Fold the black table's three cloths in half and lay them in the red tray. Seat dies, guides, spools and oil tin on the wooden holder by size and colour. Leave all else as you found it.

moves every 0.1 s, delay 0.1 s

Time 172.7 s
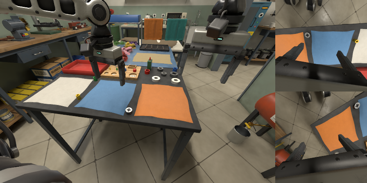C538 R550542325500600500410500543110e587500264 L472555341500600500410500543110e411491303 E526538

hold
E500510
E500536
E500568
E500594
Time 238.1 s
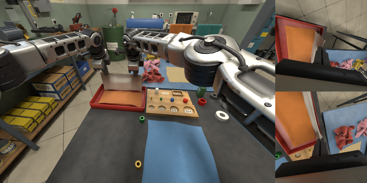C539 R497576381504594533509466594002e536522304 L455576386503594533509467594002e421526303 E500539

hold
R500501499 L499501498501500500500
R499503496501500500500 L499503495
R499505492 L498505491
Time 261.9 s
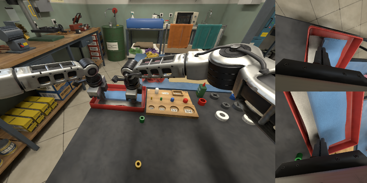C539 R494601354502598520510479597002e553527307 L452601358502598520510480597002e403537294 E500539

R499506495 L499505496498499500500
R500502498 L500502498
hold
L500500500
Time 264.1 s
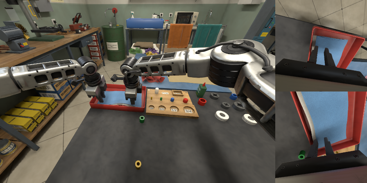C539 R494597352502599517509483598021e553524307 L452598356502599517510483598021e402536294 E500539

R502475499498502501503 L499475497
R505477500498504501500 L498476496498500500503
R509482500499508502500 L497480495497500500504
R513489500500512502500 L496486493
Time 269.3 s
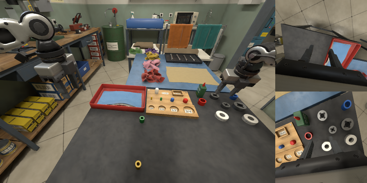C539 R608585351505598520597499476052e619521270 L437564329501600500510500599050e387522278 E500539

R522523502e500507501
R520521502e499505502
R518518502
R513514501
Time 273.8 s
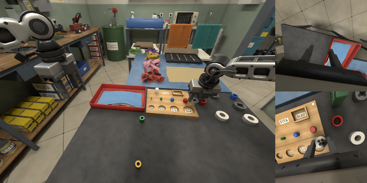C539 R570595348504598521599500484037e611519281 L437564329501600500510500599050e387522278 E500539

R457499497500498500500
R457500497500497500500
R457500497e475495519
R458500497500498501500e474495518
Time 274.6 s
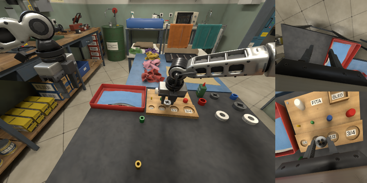C539 R536596346503598521599500490037e591517296 L437564329501600500510500599050e387522278 E500539

R491508500
R495505500
R498502500
hold
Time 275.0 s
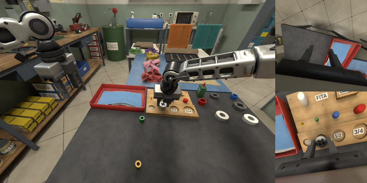C539 R532599346503598521599500490037e588518298 L437564329501600500510500599050e387522278 E500539

R500500500
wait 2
R500501499
R500503499
R501505500
R501504500
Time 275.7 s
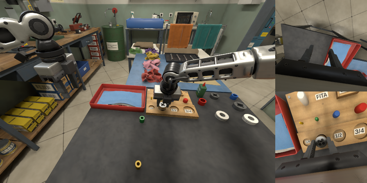C539 R532600346502598521599500490037e587519299 L437564329501600500510500599050e387522278 E500539

R500504500
R500503500
R500503500
R500502500
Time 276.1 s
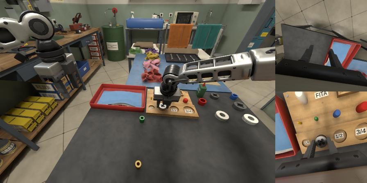C539 R532602346502598521599500490037e587520299 L437564329501600500510500599050e387522278 E500539

R500502500
R500502500
hold
R499501500
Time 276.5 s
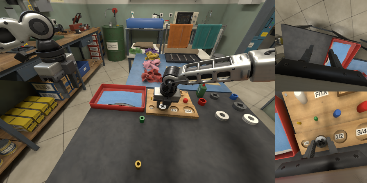C539 R532603346503598521599500490037e587521299 L437564329501600500510500599050e387522278 E500539

R499502500
R500502500
hold
R500501500
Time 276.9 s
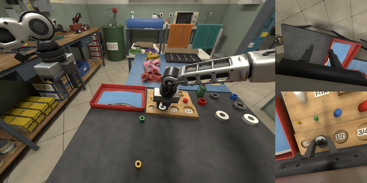C539 R532604346502598521599500490037e587521299 L437564329501600500510500599050e387522278 E500539

hold
hold
R500501500500500500512
hold
hold
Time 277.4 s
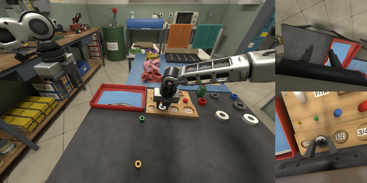C539 R532604346503598521599500490048e587521299 L437564329501600500510500599050e387522278 E500539

hold
R500501500
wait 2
R500498500
R500494500
R501488501
R504483501
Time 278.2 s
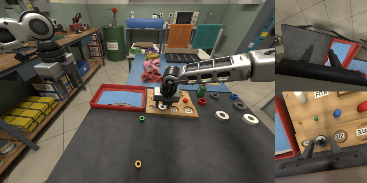C539 R532602346502598521599500490049e587521299 L437564329501600500510500599050e387522278 E500539

R512483502
R519484504500499500500
R528489505500498500500
R535493505501498500503e524497484
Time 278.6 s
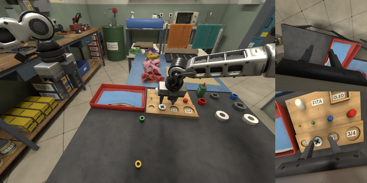C539 R538595347502598521600500491049e591518296 L437564329501600500510500599050e387522278 E500539

R540497505501497500500e525498482
R542499504501496500500e526500480
R543499504502496500500
R543499504502497500500
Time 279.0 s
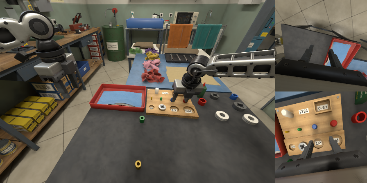C539 R556594349501597523600500496052e602517289 L437564329501600500510500599050e387522278 E500539

R542500504502497500500
R542499505501496500503
R543499505501496499500
R542499504502497499504
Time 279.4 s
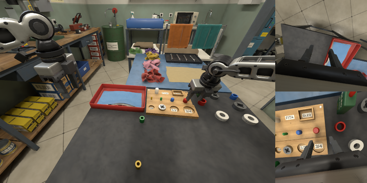C539 R575593351499597525600500501052e612520280 L437564329501600500510500599050e387522278 E500539

R542499504502497500500
R542499504501496500505
R542500505501496500500e508503488
R541500507502497500500
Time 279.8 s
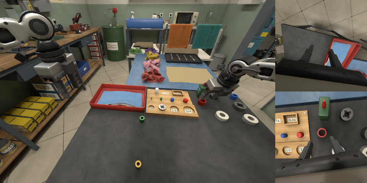C539 R593593353498596527600500507057e618523273 L437564329501600500510500599050e387522278 E500539

R537501512502498500500
R533504518501498500500
R528507526
R525509530
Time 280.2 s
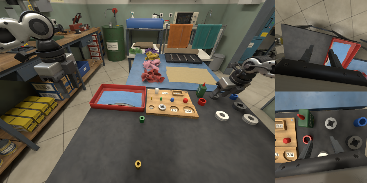C539 R609594359496596529599501510057e618525272 L437564329501600500510500599050e387522278 E500539

R520510529
R515512524
R510514516
R506515509
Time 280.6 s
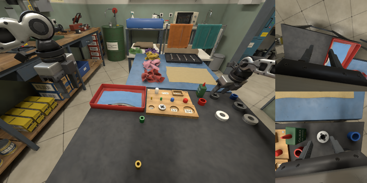C539 R617599370496596529599501510057e610530284 L437564329501600500510500599050e387522278 E500539

R503515504
R500514501
R500510500
R500506501
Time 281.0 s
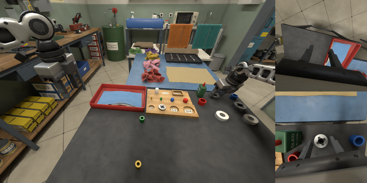C539 R618605372497596529599500510057e606535287 L437564329501600500510500599050e387522278 E500539

R500503501
hold
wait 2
R500500500500500500460
R500500500500500500460
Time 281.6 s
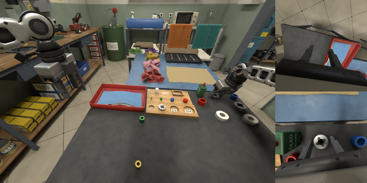C539 R618607372497596529599500510057e606536287 L437564329501600500510500599050e387522278 E500539

R500500500500500500460
hold
R500500500500500500460
R500500500500500500490
R500500500500500500490
R500500500500500500490
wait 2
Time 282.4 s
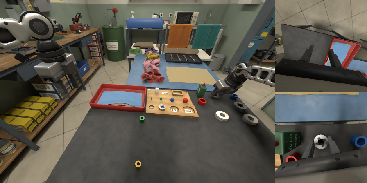C539 R618607372497596529599500510043e606536287 L437564329501600500510500599050e387522278 E500539

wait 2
R500496500
R500491499
R499484499
R498480497
R495478491
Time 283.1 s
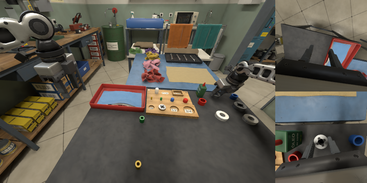C539 R618603372497596529599500510043e607534286 L437564329501600500510500599050e387522278 E500539

R491480484
R486486476
R482492470e520484472
R477496469e517488474
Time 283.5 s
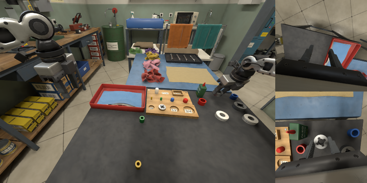C539 R614595365497596529599500510043e614527278 L437564329501600500510500599050e387522278 E500539

R471499472499501500500
R466500479499503500500
R462500486500504500500
R459499491500504500500
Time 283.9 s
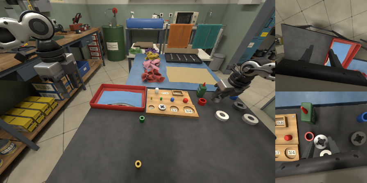C539 R602595353498596529600500508043e620524270 L437564329501600500510500599050e387522278 E500539

R457500492500504501500
R456500493500504501500
R457499493500504500500e488492516
R457499493499505500500e486491518
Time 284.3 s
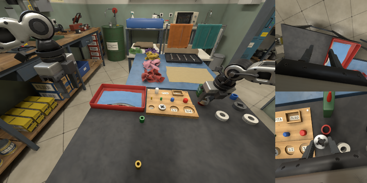C539 R584595350499596530600500502043e617522273 L437564329501600500510500599050e387522278 E500539

R457499493500505500500e484492519
R458500493500504500500e483494519
R459500493500504501500e480493520
R462502494500504501500e481496519
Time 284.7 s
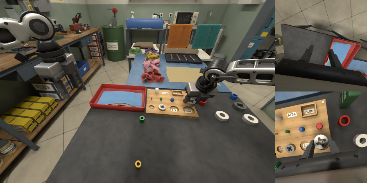C539 R565594347502596529600499495043e611518281 L437564329501600500510500599050e387522278 E500539

R468505495500503500500
R476508496500502500500
R483509497
R490507498
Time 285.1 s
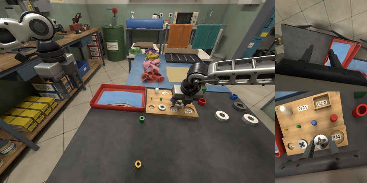C539 R551597344503596529600500490043e603518288 L437564329501600500510500599050e387522278 E500539

R495505499
hold
hold
hold
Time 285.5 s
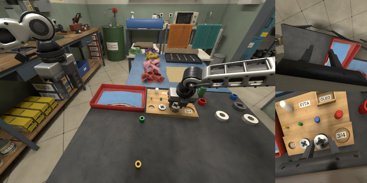C539 R548600344503596529600500490043e601519290 L437564329501600500510500599050e387522278 E500539

R500501500
R500503501
R500504501
R500503500
R500503500
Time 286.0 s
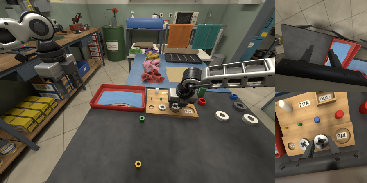C539 R548601344503596529600500490043e601520290 L437564329501600500510500599050e387522278 E500539

R500504500
R500503500
R500502499
R500502499
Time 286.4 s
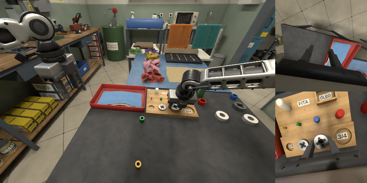C539 R548602344503596529600500490043e601520291 L437564329501600500510500599050e387522278 E500539

R500502500
R500502500
R500502500
hold
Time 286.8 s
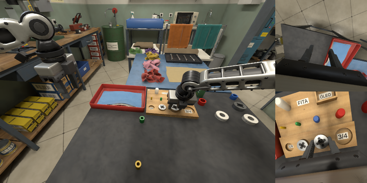C539 R548603344503596529600500490043e601521291 L437564329501600500510500599050e387522278 E500539

R500501500
R500501500
R500501500
hold
hold
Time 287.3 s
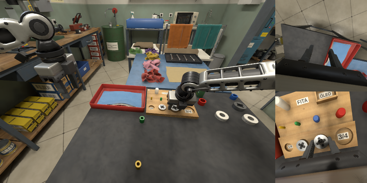C539 R548604344503596529600500490043e601521291 L437564329501600500510500599050e387522278 E500539

R500502500500500500511
hold
hold
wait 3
R501498500
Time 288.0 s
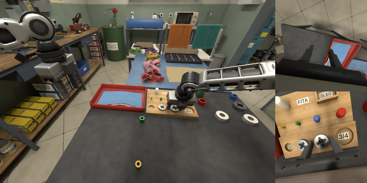C539 R548604344503596529600500490054e601521291 L437564329501600500510500599050e387522278 E500539

R502494500
R502487500
R503482500
R510481501
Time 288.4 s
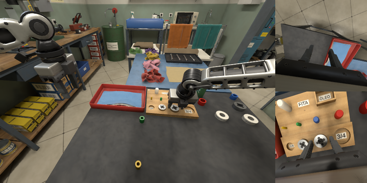C539 R549600344503596529600500490054e601520290 L437564329501600500510500599050e387522278 E500539

R519483502499501500503e511491488
R528488501499502500500e515494484
R536493502499503500500e518500482
R542498502498503501500e519504481
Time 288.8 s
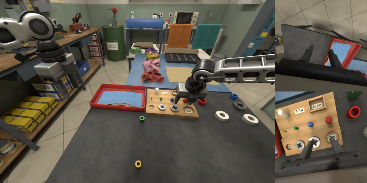C539 R558593345503596528599500488057e606517285 L437564329501600500510500599050e387521278 E500539

R545501502497503501504
R545502502498504500500
R545502503498504500503
R545502503498504500500
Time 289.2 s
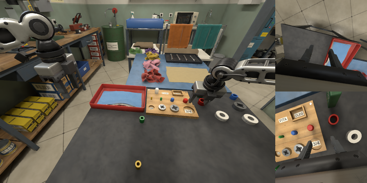C539 R578594346504597525599500483064e614519276 L437564329501600500510500599050e387522278 E500539

R545502502498504500500
R544502502498503500500
R544502502498503500504e506502490
R545502503498503500500
